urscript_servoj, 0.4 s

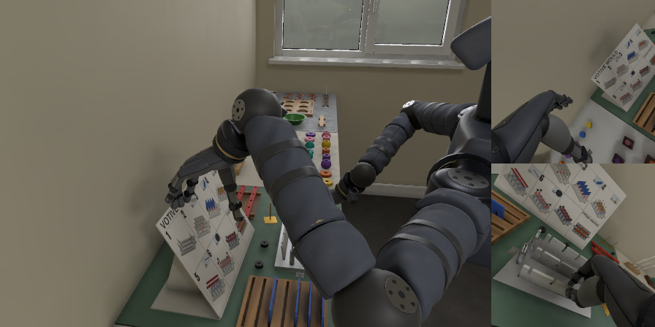R joints 72 52 -109 125 19 -60 83, 448 -155 77, 4 -1 -100, 97 25 3, 0, tips 15 38 124, 16 53 125, 6 44 64, -10 42 57, -22 41 52. L joints 96 85 -64 116 86 -87 30, 450 399 426, 0 0 -100, -100 0 0, 96, tips 15 12 123, 21 -106 124, 4 -106 125, -13 -107 122, -28 -104 102. Torso joints 753. Base. Camera 42 937 813, 48 -78 -41, -85 -52 -1
servoj([1.2639, 0.9142, -1.9041, 2.1811, 0.3358, -1.0504, 1.4454]) # right
rq_move(255) # right
set_thumb([0.015, 0.038, 0.124]) # right
set_index([0.016, 0.053, 0.125]) # right
set_middle([0.006, 0.044, 0.064]) # right
set_ring([-0.010, 0.042, 0.057]) # right
set_little([-0.022, 0.041, 0.052]) # right
servoj([1.6819, 1.4882, -1.1107, 2.0224, 1.5017, -1.5238, 0.5257]) # left
rq_move(0) # left
set_thumb([0.015, 0.012, 0.123]) # left
set_index([0.021, -0.106, 0.124]) # left
set_middle([0.004, -0.106, 0.125]) # left
set_ring([-0.013, -0.107, 0.122]) # left
set_little([-0.028, -0.104, 0.102]) # left
set_torso([0.753])
set_base([0.000, 0.000, 0.0000])

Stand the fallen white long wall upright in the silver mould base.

servoj([1.2552, 0.9202, -1.9020, 2.1662, 0.3428, -1.0177, 1.4451]) # right
set_thumb([0.016, 0.045, 0.122]) # right
set_index([0.017, 0.045, 0.123]) # right
set_ring([-0.010, 0.042, 0.056]) # right
